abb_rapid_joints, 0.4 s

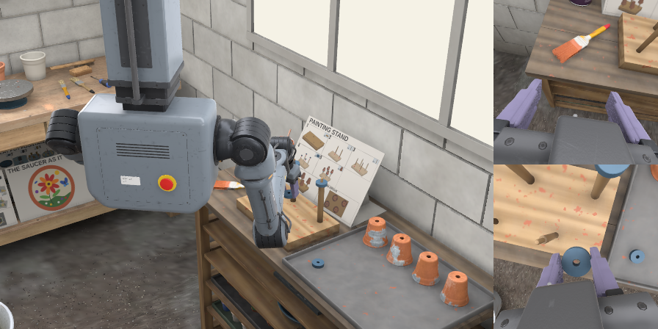R joints 8 8 -1 102 5 -96 22, 521 -315 1056, 25 -13 -96, -45 -89 0, 41. L joints 38 -7 31 44 -41 -52 -36, 711 132 1020, 50 -58 -65, -76 -65 -1, 94. Torso joints 725. Base. Camera -1544 -476 2300, 87 13 -48, 14 -99 -1
T_ROB_R: MoveAbsJ [8.2,8.2,-1.2,102.2,5.5,-95.7,22.5], vmax, fine, tool0;
T_ROB_R: g_MoveTo 40.8;
T_ROB_L: MoveAbsJ [38.3,-7.1,30.7,44.1,-40.8,-52.2,-36.5], vmax, fine, tool0;
T_ROB_L: g_MoveTo 94.0;
Set_torso [724.6];
Set_base [0.0,0.0,0.0];

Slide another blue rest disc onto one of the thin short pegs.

T_ROB_R: MoveAbsJ [21.5,3.0,-3.6,87.8,0.2,-93.5,15.3], vmax, fine, tool0;
T_ROB_R: g_MoveTo 30.9;
T_ROB_L: MoveAbsJ [38.3,-7.1,30.7,44.0,-40.9,-52.2,-36.5], vmax, fine, tool0;
